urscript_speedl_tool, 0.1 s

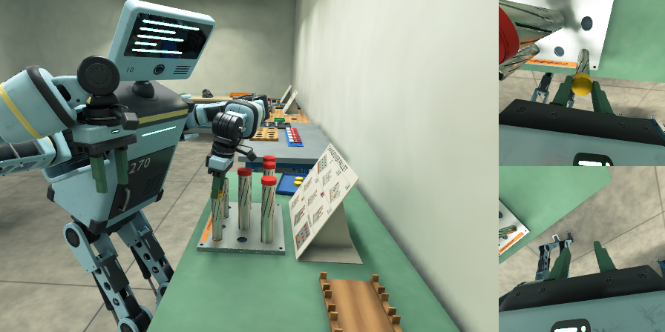R -274 226 608, 1 100 0, -40 0 -92, 44. L -94 365 912, -16 99 4, -20 0 -98, 36. Base. Camera 542, 0 29 96, 100 -2 0

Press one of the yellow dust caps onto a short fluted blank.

speedl(in_tool([0.000, 0.000, 0.000, 0.00, 0.00, 0.00]), a=5) # right
rq_move(153) # right
speedl(in_tool([-0.007, -0.005, 0.017, 0.04, 0.67, -0.01]), a=5) # left
rq_move(194) # left
set_base([0.000, 0.000, 0.00])
